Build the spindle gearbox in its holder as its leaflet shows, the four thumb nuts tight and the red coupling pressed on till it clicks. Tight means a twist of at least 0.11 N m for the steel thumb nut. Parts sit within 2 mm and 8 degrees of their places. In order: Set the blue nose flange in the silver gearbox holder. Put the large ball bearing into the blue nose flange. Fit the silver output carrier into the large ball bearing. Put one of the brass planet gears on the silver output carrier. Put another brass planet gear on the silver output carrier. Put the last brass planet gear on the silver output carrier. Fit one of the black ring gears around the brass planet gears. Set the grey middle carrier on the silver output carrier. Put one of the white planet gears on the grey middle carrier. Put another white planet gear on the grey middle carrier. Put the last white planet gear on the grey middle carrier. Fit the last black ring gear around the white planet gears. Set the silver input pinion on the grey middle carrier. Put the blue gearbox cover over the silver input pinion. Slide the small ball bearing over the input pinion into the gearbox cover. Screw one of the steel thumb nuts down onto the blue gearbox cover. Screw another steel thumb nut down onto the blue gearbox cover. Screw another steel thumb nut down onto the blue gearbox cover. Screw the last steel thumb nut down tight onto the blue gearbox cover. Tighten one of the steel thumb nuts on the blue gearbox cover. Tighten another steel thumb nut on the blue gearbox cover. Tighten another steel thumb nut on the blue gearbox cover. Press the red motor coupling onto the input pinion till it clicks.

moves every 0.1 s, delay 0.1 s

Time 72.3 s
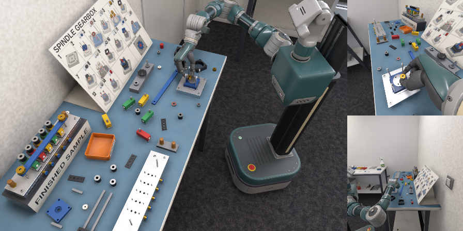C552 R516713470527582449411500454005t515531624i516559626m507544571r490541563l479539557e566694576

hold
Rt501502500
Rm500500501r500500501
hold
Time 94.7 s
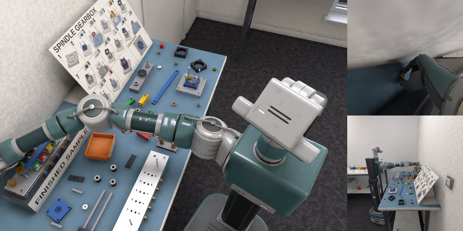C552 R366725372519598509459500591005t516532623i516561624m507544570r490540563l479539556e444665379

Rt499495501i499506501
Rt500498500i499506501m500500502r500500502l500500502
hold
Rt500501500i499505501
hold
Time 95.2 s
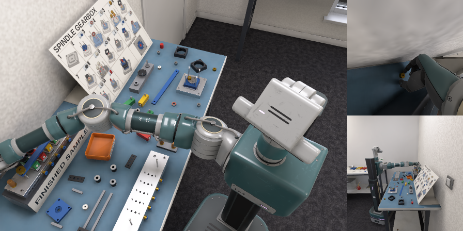C552 R366725372519598509459500591012t515528624i515565625m506543574r491540566l479539560e444665379

R501500501
Rt500505500i500497500
R501500501i500496500
Rt500504500i501495500
Rt500503499i500496499m500500499r500500499l500500499
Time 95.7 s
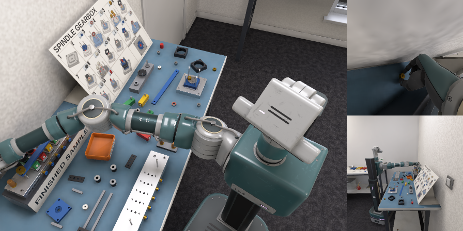C552 R365725373519598509459500591007t515532624i515564625m506543574r491540566l479539560e444665379

Rt500507498i501493498m500500497r500500497l500500497
Ri501493498
Ri501493498m500500497r500500497l501500497
Rm500500497r499500497
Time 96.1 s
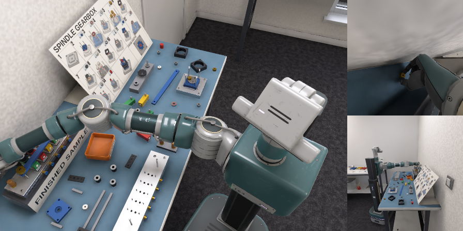C552 R365725373519598509459500591003t515535624i515562625m506544572r491540564l479539557e444665379

Rt501504499m500500497l501501498
Rm500500497r500500497l500500498
Rm500500497l500500498
hold
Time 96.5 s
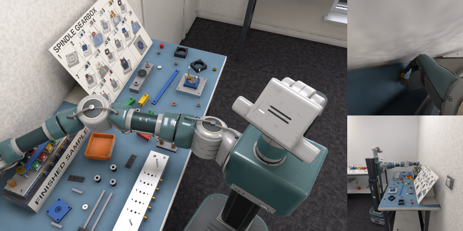C552 R365725373519598509459500591003t515534624i515561625m506544568r490540561l479540555e444665379

R502498499t500505499m500500497r500501498l500501499
R502496499
R503494499t500504499i501495499m500501499l500501499
R503493500t500503499i500497499m500500501r499501500l500501500
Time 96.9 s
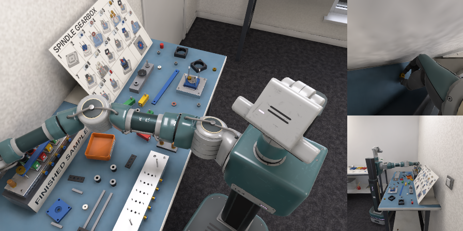C552 R365725372519598509459500591004t515534624i516561625m506544565r490541558l479540553e444665379

R503493501m500500502r499501501l500500501
R502494500m500500502r500500502
R502496500m500500502l501499502
hold
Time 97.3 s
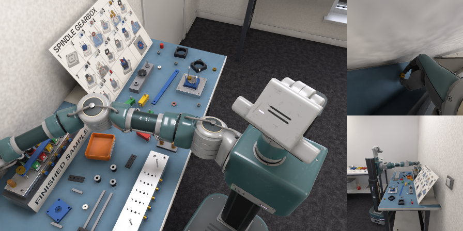C552 R366722372519598509459500591004t515534624i515561625m506544566r490542559l478541553e444664379

hold
hold
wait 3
R503492500e500494497
R504485500e500493499
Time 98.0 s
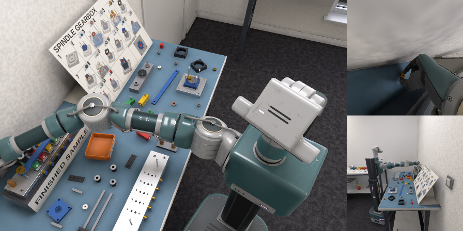C552 R366722372519598509459500591004t515534624i515561625m507544567r490541560l479540555e444664379

R504480499
R505480499
R504480499
R505479499
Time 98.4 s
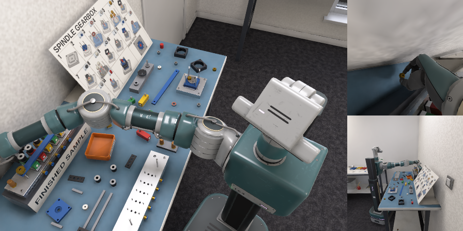C552 R366715372519598509459500591004t515534624i515561625m507544567r490541560l479540555e445661381

R505478499
R506474499500499500500
R507466498
R508456498
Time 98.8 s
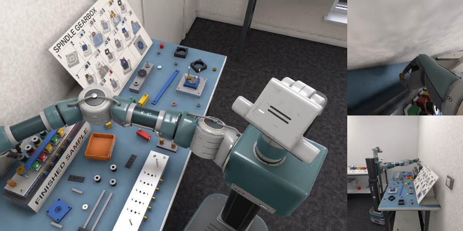C552 R368706372519598509458500591004t515534624i515561625m507544567r490541560l479540555e445659382

R510446497
R512441496
R513439492501498500500
R514443485501494500500t501504499i501496499e504472490
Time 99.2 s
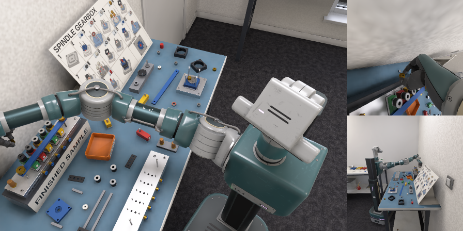C552 R371684370519598508458500591004t515534624i515561625m507544567r490541560l479540555e447653382

R517456468501486500500t501505499i501495499l500500499e506473494
R521471453500478499500t501504499i501496499m500500499r500501499e506481498
R522486442500472499500t500503499i500497499
R521494440500470499500m500500501
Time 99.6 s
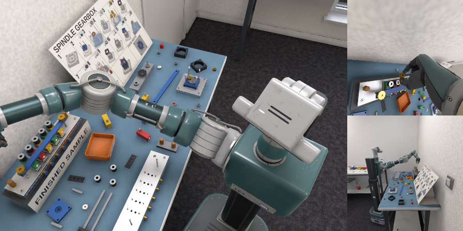C552 R378668356517598513440500580004t516534624i516561625m507544567r490542560l479540554e449643381

R524498439500470500500m500500501r500499501l500500501
R528499441500470500500i500496499
R533499444499471500500t501504499i501495499
R536499446499471499500t501505499m500500499r500501499l500501499
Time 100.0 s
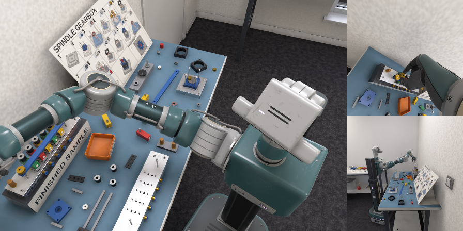C552 R387668332510598520412499548004t515534624i515561625m507544568r490541560l478540555e449642379

R541499450499472499500i501494499m500500498r499501498e501495497
R545499452500473499500t500506498l500501498
R549499456500474500500m500501498r500500498
R551499459499475500500i501493498
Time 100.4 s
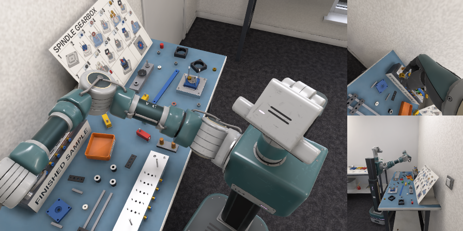C552 R402667312502597523401500512003t516534624i516561626m507544566r490542558l478541553e449640378

R553499462499476499500
R553499463500477499500e501493491
R551500465500478499500e502490489
R548500468499479500500
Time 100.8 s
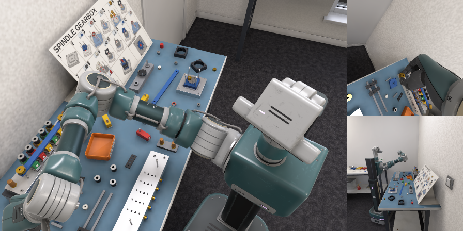C552 R422667297495597522402500479004t515534624i516561625m507545565r490542558l478541552e449637374

R541499473499482499500
R534499478500485499500
R526499483500489499500
R520500488500492500500t500504500i500496499
